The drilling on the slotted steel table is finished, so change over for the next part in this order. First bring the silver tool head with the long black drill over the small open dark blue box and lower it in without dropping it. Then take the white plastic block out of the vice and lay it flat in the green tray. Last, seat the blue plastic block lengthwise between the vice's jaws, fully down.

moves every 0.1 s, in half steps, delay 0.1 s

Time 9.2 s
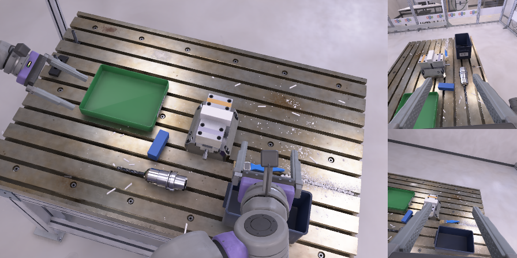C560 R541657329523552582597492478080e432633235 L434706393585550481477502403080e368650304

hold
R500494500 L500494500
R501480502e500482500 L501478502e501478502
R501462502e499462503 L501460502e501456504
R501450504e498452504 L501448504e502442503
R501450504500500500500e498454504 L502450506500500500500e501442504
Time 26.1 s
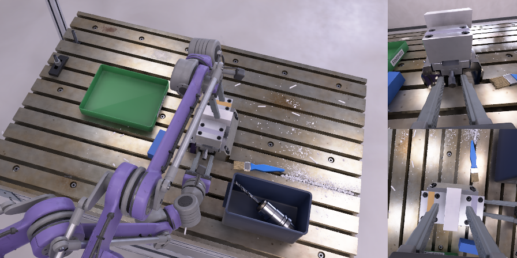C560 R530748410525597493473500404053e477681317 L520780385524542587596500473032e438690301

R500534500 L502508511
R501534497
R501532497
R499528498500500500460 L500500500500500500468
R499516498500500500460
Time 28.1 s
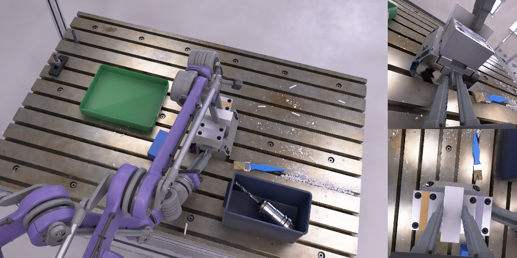C560 R530758409525597493473500404033e477683317 L521781387552531580570431481014e434690307

R500492500 L502500499492502474500
L502500499
hold
hold
R499488498 L502500499500500500518
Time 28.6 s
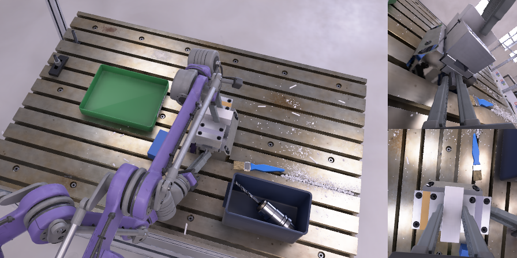C560 R530757409525597493473500404033e477683317 L521781387555528579564426482014e434691308

R499474498
R494466502500498500500
R489466505500492500500
R473476510500484500500 L494498494
R462490515500476500500 L490496488
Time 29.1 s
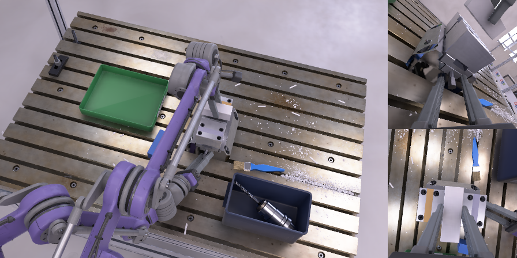C560 R526750411526597495482500402033e475677317 L521780385555528579564426482032e434690308

R456498517500472500500 L486494483
R454500518500472500500 L483488478
R454500518500472500500 L473480474501498502500
R454498518500472500500 L460472479499496503500
R456498517501472502500 L438464500498490504500
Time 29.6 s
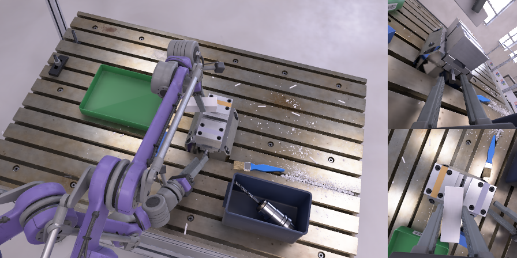C560 R514750415526596502506500400033e469670316 L515776380553529580565426483032e434683306

R456500517501472502500 L416462525497486507500
R456500520500472500500 L407466540498484508500
R456500520500472500500 L405472549498482511500
R454500518500472500500 L407478552497482509500
R454498518500472500500 L408482554497482509500
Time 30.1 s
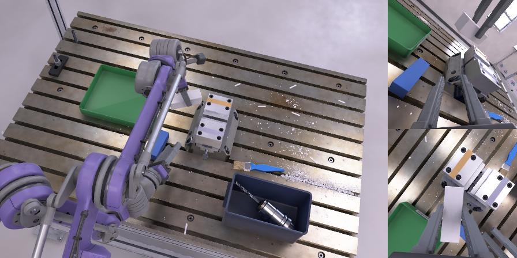C560 R501750421524597509535500406033e465667316 L487767392537535586573432497032e425668312

R454500518500472500500 L406482553497482509500
R453502516500472500500 L406484553497482509500
R453506516500472500500 L404486551497482509500
R454510518500472500500 L402488548495482511500
R454516518500472500500 L401488546494482509500
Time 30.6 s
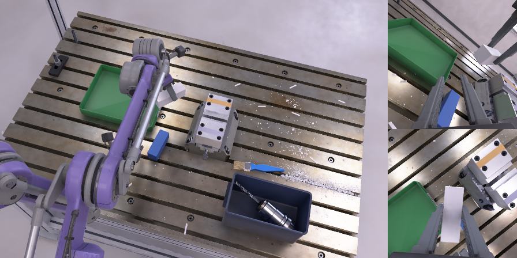C560 R489751426522597515557500418033e460666317 L463763405520541589578439510032e415660318

R456522517500474500500 L400488545494482509500
R454528518500472500500 L399488540494482509500
R454534518501472502500 L399490536494482509500
R453540516501472502500 L398490534494482509500
R453544516500472500500 L397490532491482508500
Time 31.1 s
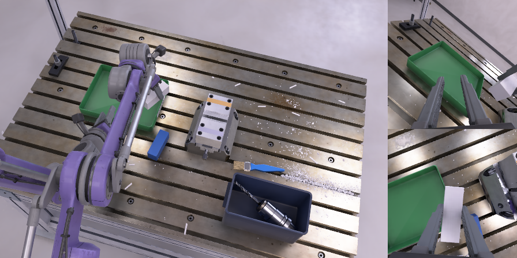C560 R477760431516597520577500436033e456671319 L435760416501547588580447527032e404653322

R454548518500472500500 L395492529491482508500
R456550517500474500500 L394492525491484508500
R461544514500476500500 L395492519491484508500
R469534511500482500500 L402490515492484506500
R482518505500490500500 L420492510493486504500
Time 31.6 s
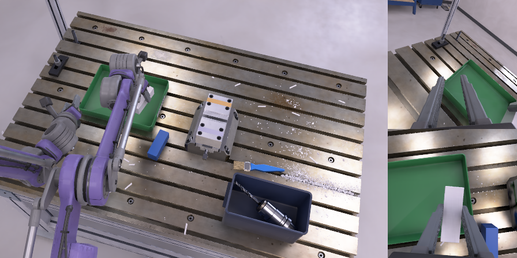C560 R466773435512597523589500455033e453681322 L406758423485555582578455544032e392648325

R494504502 L442496507495490503500
L469498504
R502500499
hold
hold
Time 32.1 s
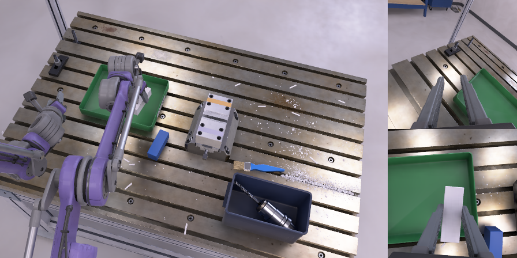C560 R465774435511597524590500457033e452681322 L398757424480556580576457548032e389646325

R500518500
R499538503
R501548504 L500500500
R502548503
R500540500
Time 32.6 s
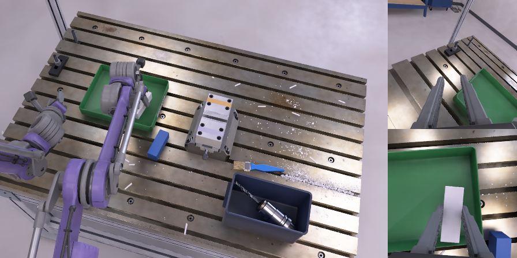C560 R465785436511597523590500457033e452690324 L399757424480556580576457548032e389646325

R500532500500500500521
R500518500
hold
hold
hold
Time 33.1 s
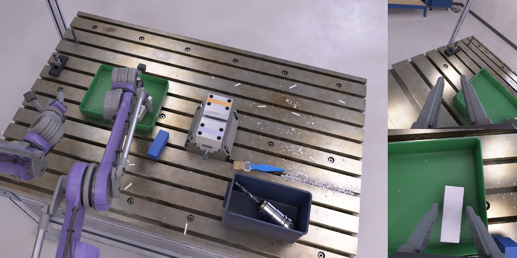C560 R465788436511597523590500457054e452694324 L399757424480556580576457548032e389646325

hold
hold
hold
R500476500
R501450497
R506434484
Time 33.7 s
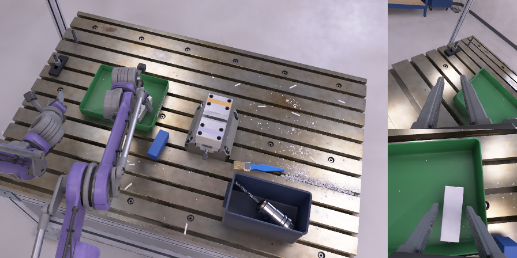C560 R465782436511597523590500457054e452689323 L399757424480556580576457548032e389646325

R513434465500498500500
R524460439
R534490417500498500500
R537504408
R537508408498498501500
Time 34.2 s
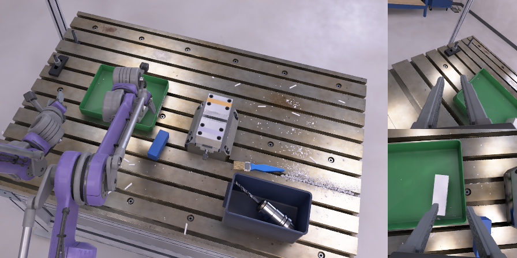C560 R471774420511596524591500458054e456663316 L399757424480556580576457548032e389646325

R537510411498498501500
R533510416498498501500
R529508435497498499500
R521506460
R511504481
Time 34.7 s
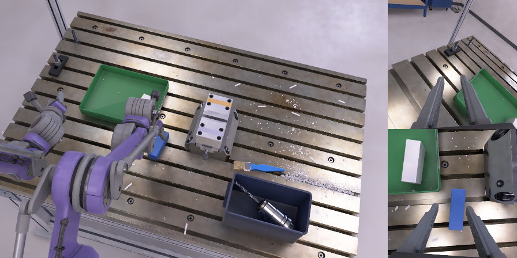C560 R480776398510597524592500460054e461652310 L399757424480556580576457548032e389646325

R503502493500498500500
R500500500
hold
hold
hold
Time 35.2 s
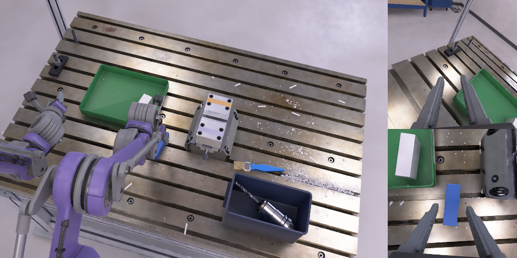C560 R481776397510597524592500461054e461652309 L399757424480556580576457548032e389646325

R499516503
R502532506
R503540508
R503540508
R502536506
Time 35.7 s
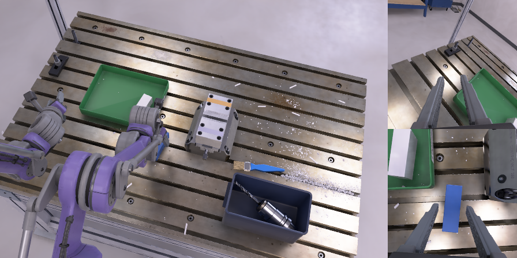C560 R481784399510597524592500461054e461658313 L399757424480556580576457548032e389646325

R503532505
R502518503
R501506502
hold
R500500500500500500460
R500500500500500500460
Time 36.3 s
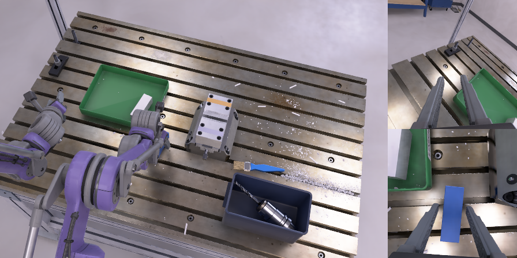C560 R482789400510597524592500461054e462662315 L399757424480556580576457548032e389646325

R500500500500500500460
R500500500500500500460
R500498500500500500465
hold
R500490500
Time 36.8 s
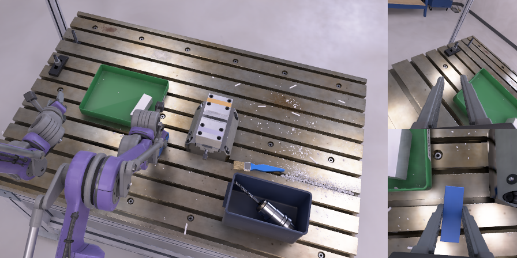C560 R482789400510597524592500461033e462662315 L399757424480556580576457548032e389646325

R500472500
R500454500
R499440498
R499434498
R500436500
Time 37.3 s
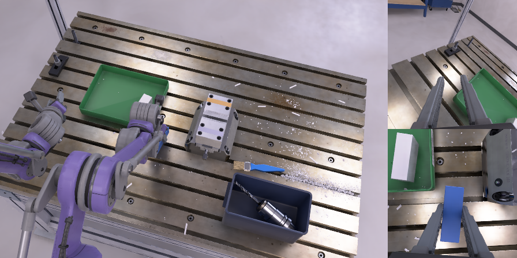C560 R482776400510597524592500461033e461653310 L399757424480556580576457548032e389646325

R500454500
R500480500
hold
hold
R507486503500510500500
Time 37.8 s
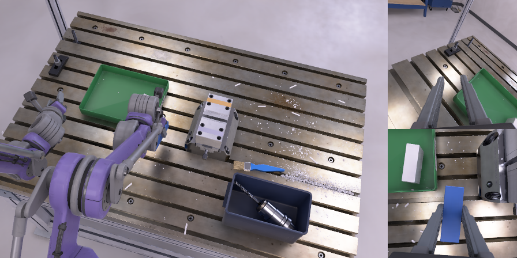C560 R482770400510597524592500461033e461649308 L399757424480556580576457548032e389646325

R514472503501520502500 L504500499
R522460505501528502500 L527502497502504499500
R528454506501534502500 L553504494505508497500
R529452505502538503500 L579506489507512496500
R529452505502538503500 L597508484508514494500
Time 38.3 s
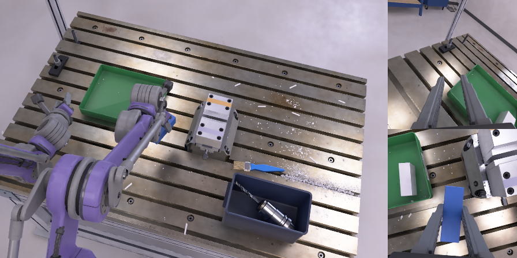C560 R488758401515597521575503434033e461645304 L412758422487553584578454541032e393648325

R530454506503536501500 L605508478510516493500
R532460508503536501500 L606508475510518493500
R536468507504538502500 L604508472509518492500
R542478508504538502500 L604510469508516490500
R545488511503536501500 L603510468506516491500
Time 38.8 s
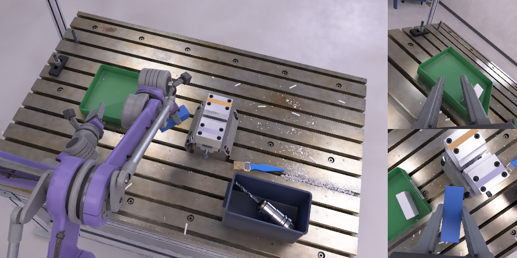C560 R499749403520596517547506412033e463644303 L441761414505546589580445525032e405654322

R548494511503536501500 L603510463506518491500
R550498510503536501500 L599510458506518491500
R552502509503536501500 L600512455506518491500
R550504510503538501500 L599512454506518491500
R550502510503538501500 L598512452506518491500
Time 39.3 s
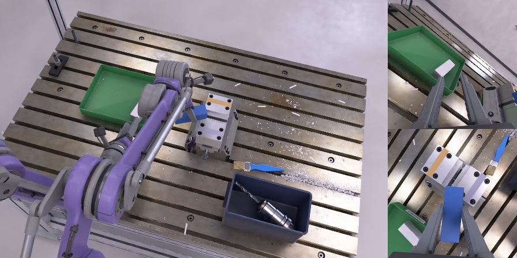C560 R513749406524596511513509401033e468651307 L469764402523539589578437508032e417661317

R550502510504536499500 L594514450505518489500
R550502510504536499500 L594516447503518491500
R550504510504536499500 L594516447503518491500
R550506510503534501500 L594518447503518491500
R542520508502528499500 L593522448503518491500
